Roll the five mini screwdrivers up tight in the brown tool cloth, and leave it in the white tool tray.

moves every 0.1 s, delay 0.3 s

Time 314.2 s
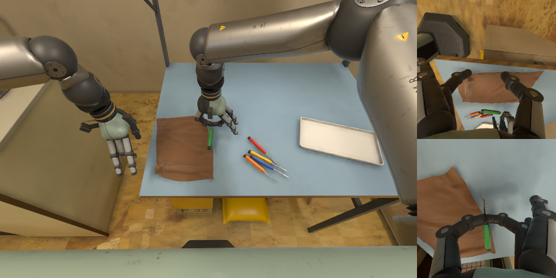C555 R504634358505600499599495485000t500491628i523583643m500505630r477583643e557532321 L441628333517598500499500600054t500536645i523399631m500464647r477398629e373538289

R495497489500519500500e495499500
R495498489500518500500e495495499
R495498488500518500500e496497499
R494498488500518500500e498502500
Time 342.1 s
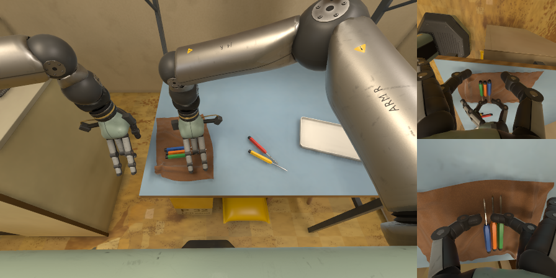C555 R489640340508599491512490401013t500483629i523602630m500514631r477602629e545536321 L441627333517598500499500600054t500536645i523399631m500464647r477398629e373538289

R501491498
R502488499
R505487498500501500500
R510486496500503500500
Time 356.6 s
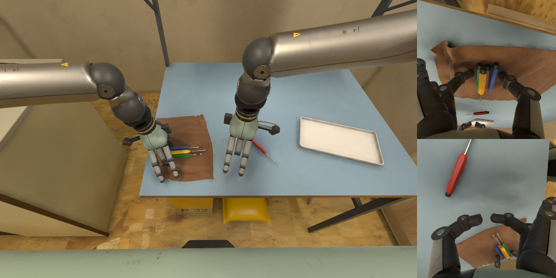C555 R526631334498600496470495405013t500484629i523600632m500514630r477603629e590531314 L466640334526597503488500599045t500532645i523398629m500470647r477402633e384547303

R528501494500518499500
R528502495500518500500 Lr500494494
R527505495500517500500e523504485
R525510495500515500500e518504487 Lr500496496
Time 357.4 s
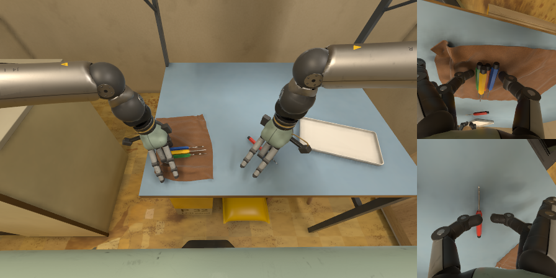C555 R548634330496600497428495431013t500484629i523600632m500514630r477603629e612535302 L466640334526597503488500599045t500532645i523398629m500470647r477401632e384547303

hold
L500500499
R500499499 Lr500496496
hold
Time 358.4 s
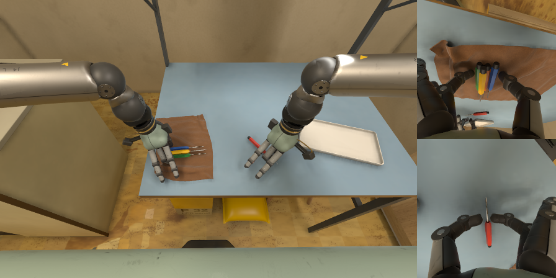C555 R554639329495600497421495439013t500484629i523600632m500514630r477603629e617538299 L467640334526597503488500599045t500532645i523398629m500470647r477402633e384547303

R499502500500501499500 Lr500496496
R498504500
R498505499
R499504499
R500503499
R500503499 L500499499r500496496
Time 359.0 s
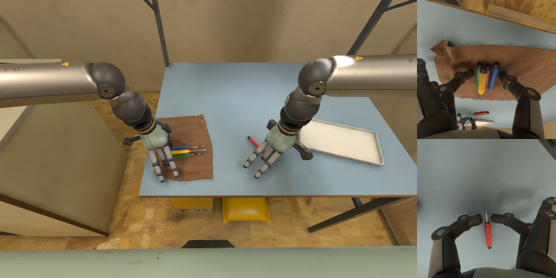C555 R553640330496600497420495440013t500484629i523600632m500514630r477603629e615539300 L467640334526597503488500599045t500532645i523398629m500470647r477403634e384547303

R500504499
R500504499
R500504499
R500503499
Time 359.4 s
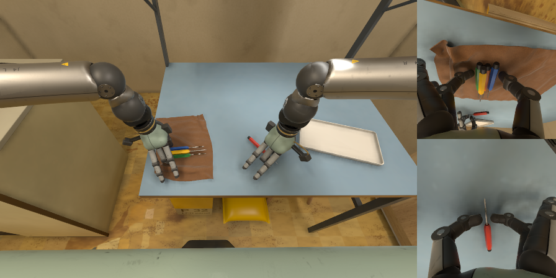C555 R553642330496600497420495440013t500484629i523600632m500514630r477603629e615540301 L467640334526597503488500599045t500532645i523398629m500470647r477403634e384547303

R500502499 Lr500496497
R500499499
hold
Lr500496496
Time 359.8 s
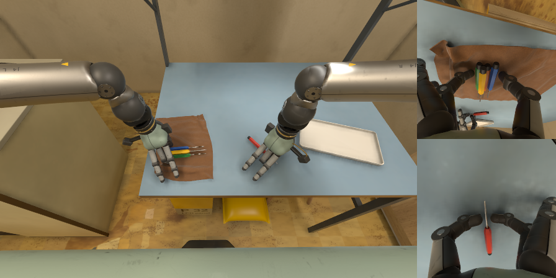C555 R553644330496600497420495440012t500484628i523600632m500514630r477603629e615541301 L467640334526597503488500599045t500532645i523398629m500470647r477403634e384546303

Lr500496497
hold
hold
Ri500503497
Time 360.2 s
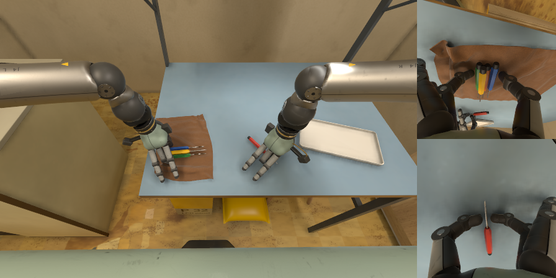C555 R553644330496600497420495440012t500484628i523600632m500514630r477603629e615541301 L467640334526597503488500599045t500532645i523398629m500470647r477400632e384547303

Rt500504500m500496500
Rt500505500
Ri500503497m500496500
Rt500504500m500496500
Rt500503500m500496500
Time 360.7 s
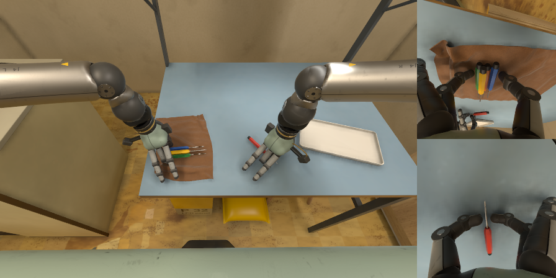C555 R553644330496600497420495440012t500484629i523600632m500514630r477603629e615541301 L467640334526597503488500599045t500532645i523398629m500470647r477397629e384546303

Rt500503500m500496500
Rt500504500m500496500
Rt500499500m500499500
Rt500501499i500502498m500497498r500497503
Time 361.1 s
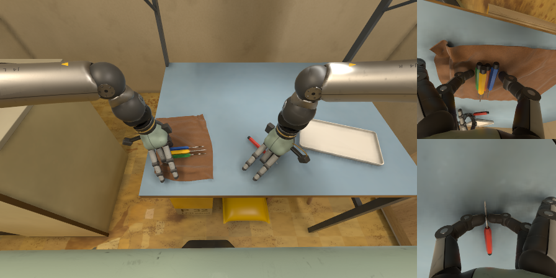C555 R553644330496600497420495440002t500489629i523599632m500509630r477603629e615541301 L467640334526597503488500599045t500532645i523398629m500470647r477397629e384546303

Rt500501498i500498501m500496497r500494505
Rt500503498i500496503m500495497
Ri500496503r500494505
Ri500498501r500494505
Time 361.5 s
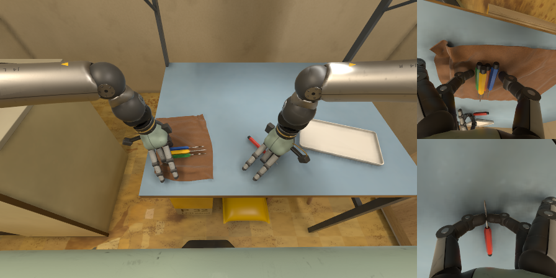C555 R553644330496600497420495440000t500490629i523599633m500507631r477602629e615541301 L467640334526597503488500599045t500532645i523398629m500470647r477397629e384546303

Ri500499501r500493505
Rr500493505
R500497500500500500500
R500494500r500495503
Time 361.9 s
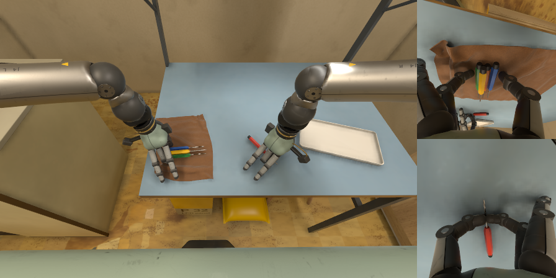C555 R553644329496600497420495440000t500491628i523592638m500506629r477596635e615541301 L467640334526597503488500599045t500532645i523398629m500470647r477397629e384547303

R499490499500499500500
R498486499500497500500
R495483500499493499500i500499500m500496498r500497502
R492482500499490499500
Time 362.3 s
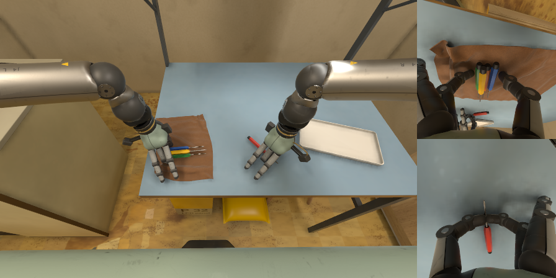C555 R553643330496600497420495440000t500491628i523592638m500506630r477589640e615540301 L467640334526597503488500599045t500532645i523398629m500470647r477397629e384547303

R490485501499487499500
R489490501498484499500i500496502r500499500
R488492501498482499500i500494504
R487493501498482499500
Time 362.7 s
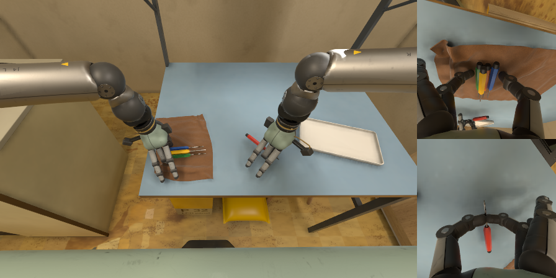C555 R551636330497600496426495433000t500491628i523590639m500506630r477586642e614537301 L467640334526597503488500599045t500532645i523398629m500470647r477397629e384546303

R487494501498481499500i500495503r500498501e481491511
R487494501498481500500i500498501e479487510
R483495502498482500500e474483511
R478496504499482499500e468485513
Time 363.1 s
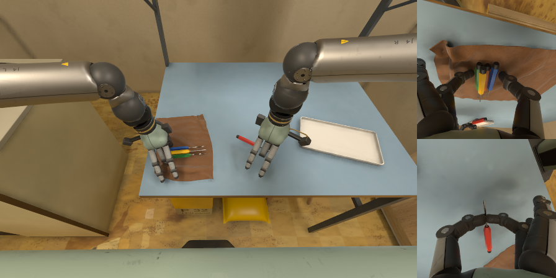C555 R547633330500600493443494418000t500491628i523587641m500506630r477584642e607534306 L467640334526597503488500599045t500532645i523398629m500470647r477397629e384546303

R469498508499482499500i500499500e462492516
R459499512498482499500
R455500513498482499500
R453501513499482500500
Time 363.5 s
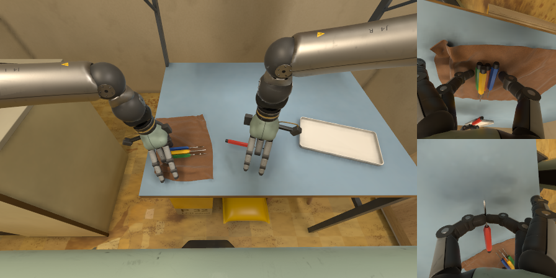C555 R540631332503599490468491406000t500491628i523584642m500506630r477583643e596527311 L467640334526597504488499599045t500532645i523398629m500470647r477397629e384547303

R454501512499484500500
R458501508499487500500
R463501503500491500500
R468502499
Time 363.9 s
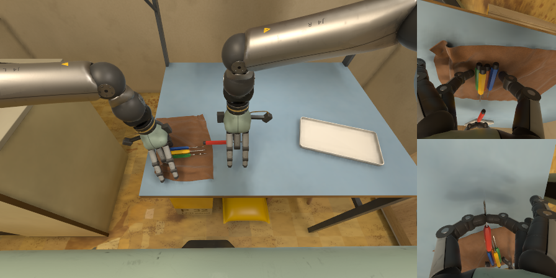C555 R523631337508599488495489401000t500491628i523583643m500506630r477582643e575527318 L467640334526597503488500599045t500532645i523398629m500470647r477397629e384546303

R470502496
R471502495e471504499
R476502496
R482502497
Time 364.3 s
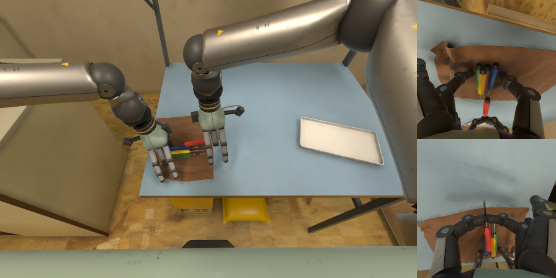C555 R503632340510599489512487402000t500491628i523583643m500505630r477582643e557529320 L467640334526597503488500599045t500532645i523398629m500470647r477397629e385546303

R488503497
R491503497
R494502498
hold
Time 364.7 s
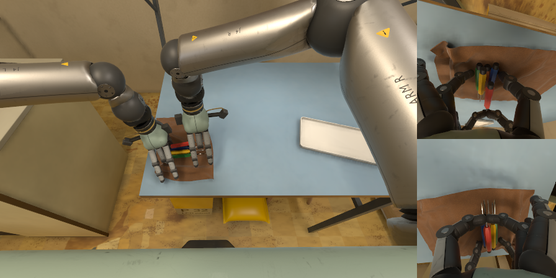C555 R492633339510599489512488401000t500491628i523583643m500505630r477582643e547530320 L467640334526597503488500599045t500532645i523398629m500470647r477397629e385546303

hold
hold
hold
hold
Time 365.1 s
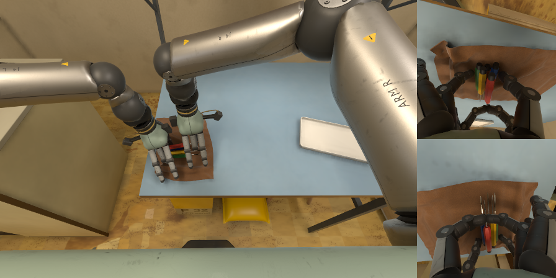C555 R489634339510599489512488401000t500491628i523583643m500505630r477582643e544531320 L467639334526597503488500599045t500532645i523398629m500470647r477397629e385546303

hold
R502499499
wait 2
R501500499
R501502499
R501503498
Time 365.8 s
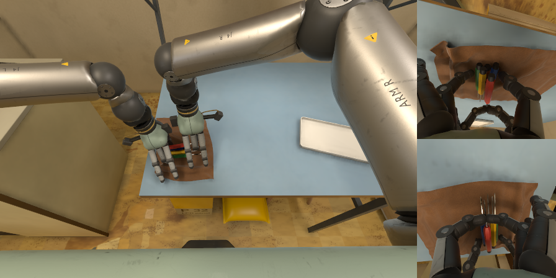C555 R489634339510599489512488401000t500491628i523583643m500505630r477582643e544531320 L467640334526597503488500599045t500532645i523398629m500470647r477397629e385546303

R501503498
R501504499
R501503499500500501500
hold
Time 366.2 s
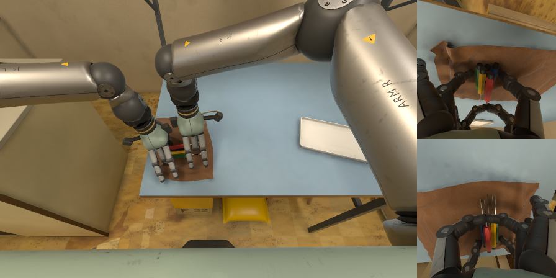C555 R489635339510599489512488401000t500491628i523583643m500505630r477582643e544532320 L467640334526597503488500599045t500532645i523398629m500470647r477397629e385546303

R501500498
hold
hold
Rt500501500i500499500
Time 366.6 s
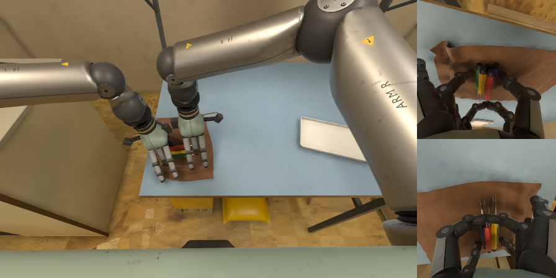C555 R489637339509599489512488401000t500491628i523583643m500505630r477582643e545533320 L467640334526597503488500599045t500532645i523398629m500470647r477397629e385546303

Ri500499500m500498499
Rt500499500i500501500m500501500
Ri500501500
Rt500499500
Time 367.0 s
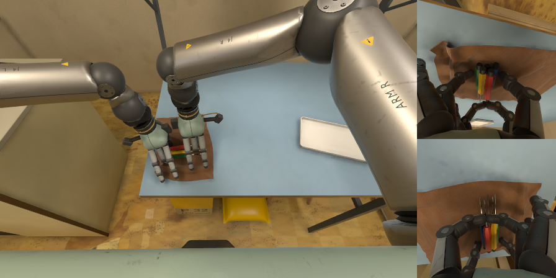C555 R489637338509599489512488401000t500491628i523582643m500505630r477582643e545533320 L467640334526597503488500599045t500532645i523398629m500470647r477397629e385546303

Rt500498500m500502500
Rt500497500i500501499m500504500r500501499
Rt500494500i500509495m500507500r500509495
Ri500513492r500513492
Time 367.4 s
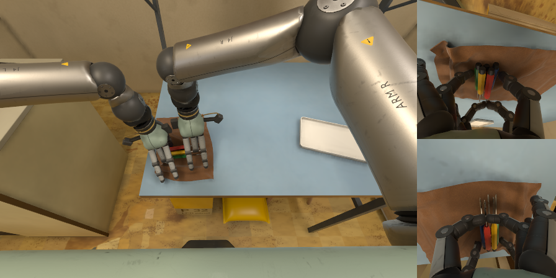C555 R489637338509599489512488401000t500490628i523583643m500506630r477582643e545533320 L467640334526597503488500599045t500532645i523398629m500470647r477397629e385546303

Ri500513491m500505501r500513491
Ri500511492r500512491
Ri500508494r500509493
Ri500506495
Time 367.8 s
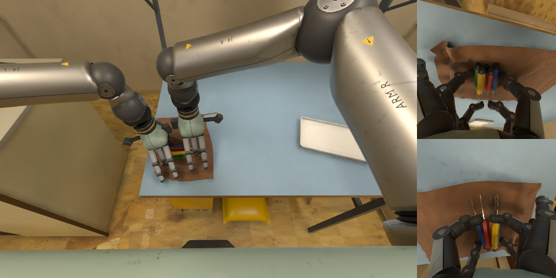C555 R489637338509599489512488401009t500485628i523592637m500512630r477591638e545533320 L467639334526597503488500599045t500532645i523398629m500470647r477397629e385546303

Rt500499501
R501498499r500501499
R501497499i500503497
R501496499
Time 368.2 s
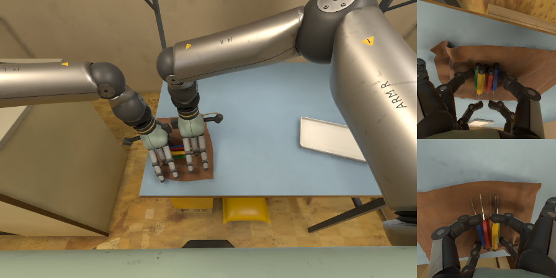C555 R489637338509599489512488401012t500484628i523601630m500514631r477602630e545533320 L467639334526597503488500599045t500532645i523398629m500470647r477397629e385546303

R501495499
R501493499
R503489500
R505485500i500503497
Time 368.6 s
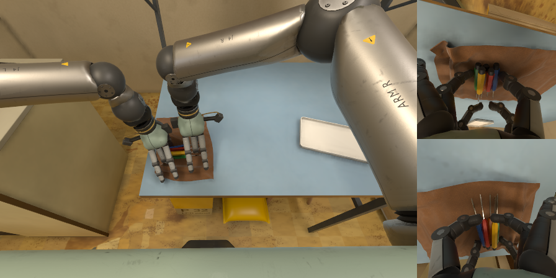C555 R489636338509599489512488401013t500484629i523600631m500514631r477602630e545532320 L467639334526597503488500599045t500532645i523398629m500470647r477397629e385546303

R510482500
R515481500e510483497
R512486500e506486497
R505494499e500494498
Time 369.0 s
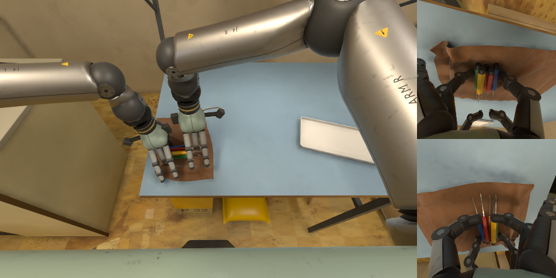C555 R490632339509599489512488401013t500484629i523601631m500514631r477602629e546530320 L467640334526597503488500599045t500532645i523398629m500469647r477397629e385546303

hold
Lt500499500
hold
R502499499
